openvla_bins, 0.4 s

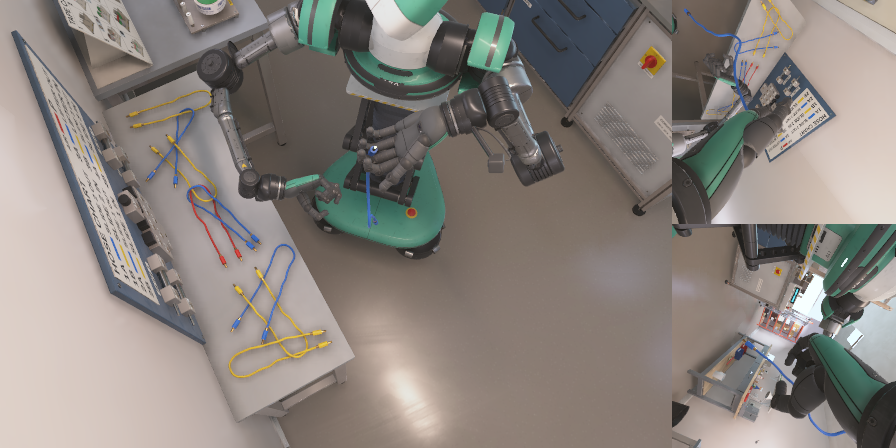R -4 -35 1308, 73 68 2, 65 -71 27, 14, tips 17 26 107, 17 68 108, 6 43 74, -10 40 66, -22 39 60. L 48 -125 849, -94 7 -33, 28 -40 -87, 0, tips 64 -96 80, 23 -81 105, 5 -84 111, -13 -78 106, -32 -69 92. Base. Camera 2209, -2 -36 -93

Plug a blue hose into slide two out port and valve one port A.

128 128 128 128 128 128 38 128 128 128 128 128 128 128 128 128 128 128 128 128 128 128 128 128 128 128 128 128 0 128 128 128 128 128 128 128 128 128 129 128 128 128 128 128 130 128 124
